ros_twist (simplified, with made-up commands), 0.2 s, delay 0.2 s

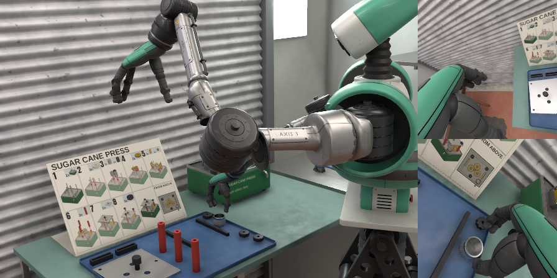R 488 -244 72, 0 1 -100, 85 -52 0, 53, tips 15 13 124, 24 81 125, 7 81 126, -10 40 66, -21 39 59. L 504 208 526, 0 0 -100, -100 0 0, 96, tips 15 12 123, 21 -106 124, 4 -106 125, -13 -107 122, -28 -104 102. Base. Camera -28 1253 739, 33 -91 -26, -94 -33 -4

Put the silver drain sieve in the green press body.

right_twist: {linear: {x: -0.001, y: 0.004, z: -0.067}, angular: {x: 0.00, y: 0.00, z: 0.00}}
right_gripper: {position: 0.046}
right_thumb: {thumb_x: -0.001, thumb_y: 0.026, thumb_z: 0.000}
right_index: {index_x: 0.000, index_y: -0.021, index_z: 0.000}
right_middle: {middle_x: 0.000, middle_y: -0.021, middle_z: 0.000}
right_ring: {ring_x: 0.000, ring_y: 0.000, ring_z: 0.000}
right_little: {little_x: 0.000, little_y: 0.000, little_z: 0.000}
left_twist: {linear: {x: 0.000, y: 0.000, z: 0.000}, angular: {x: 0.00, y: 0.00, z: 0.00}}
left_gripper: {position: 0.096}
left_thumb: {thumb_x: 0.000, thumb_y: 0.000, thumb_z: 0.000}
left_index: {index_x: 0.000, index_y: 0.000, index_z: 0.000}
left_middle: {middle_x: 0.000, middle_y: 0.000, middle_z: 0.000}
left_ring: {ring_x: 0.000, ring_y: 0.000, ring_z: 0.000}
left_little: {little_x: 0.000, little_y: 0.000, little_z: 0.000}
cmd_vel: {linear: {x: 0.000, y: 0.000}, angular: {z: 0.00}}
